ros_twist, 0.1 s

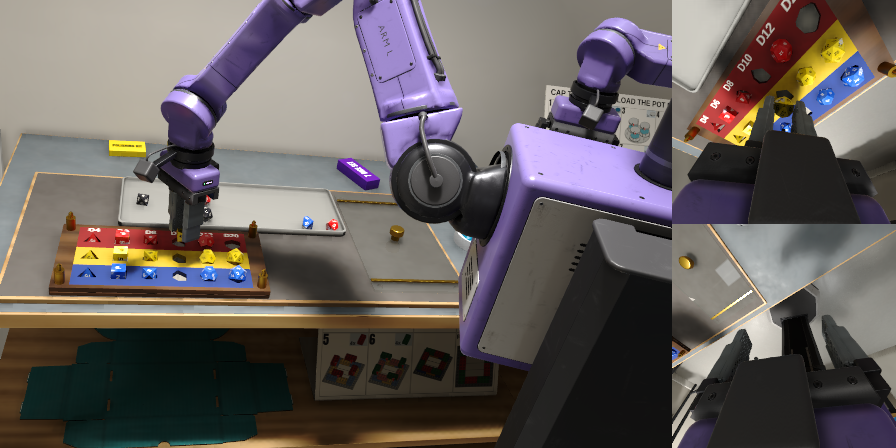R 357 19 1114, 0 0 -100, 0 -100 0, 94. L 220 591 933, 0 0 -100, -59 -80 0, 26. Base. Camera -661 319 1519, 86 3 -50, 15 -97 19

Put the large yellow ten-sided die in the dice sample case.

right_twist: {linear: {x: 0.000, y: 0.000, z: 0.000}, angular: {x: 0.00, y: 0.00, z: 0.00}}
right_gripper: {position: 0.094}
left_twist: {linear: {x: -0.008, y: -0.001, z: -0.049}, angular: {x: 0.00, y: 0.00, z: 0.00}}
left_gripper: {position: 0.021}
cmd_vel: {linear: {x: 0.000, y: 0.000}, angular: {z: 0.00}}
